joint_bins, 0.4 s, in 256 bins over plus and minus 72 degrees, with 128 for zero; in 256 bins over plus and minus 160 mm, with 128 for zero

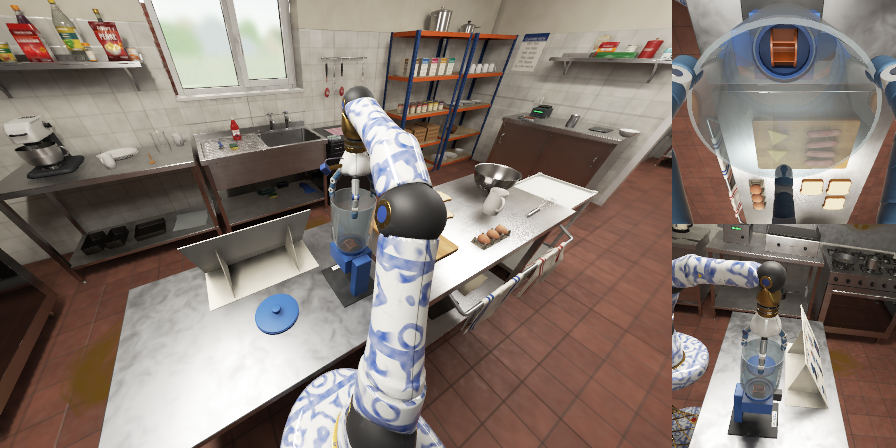R joints 48 25 35 58 -15 100 12, 484 -217 368, 0 0 -100, 86 -50 0, 128, tips 0 -71 148, 62 36 148, -63 36 148. Torso joints 576. Base. Camera 15 108 714, 69 -39 -61, -49 -87 0

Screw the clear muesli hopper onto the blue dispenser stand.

119 125 111 129 136 126 204 203 128 128 128 128 129 127 128 128 127 128 128 128 128
